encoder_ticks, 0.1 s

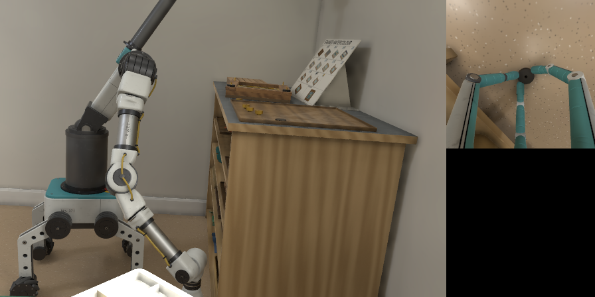R joints 19 29 6 52 -138 48 40, 374 -477 12, 0 0 -100, -34 94 0, 22, tips 0 -10 198, 25 14 199, -13 7 199. Torso joints 14. Base. Camera 116 -1784 1016, 23 94 -23, 97 -22 8
2267,2381,2115,2643,473,2594,2508,22,0,-10,198,25,14,199,-13,7,199,14,0,0,2048

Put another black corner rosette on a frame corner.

2226,2398,2120,2723,473,2625,2549,7,0,1,195,4,2,194,3,-1,193,14,0,0,2048
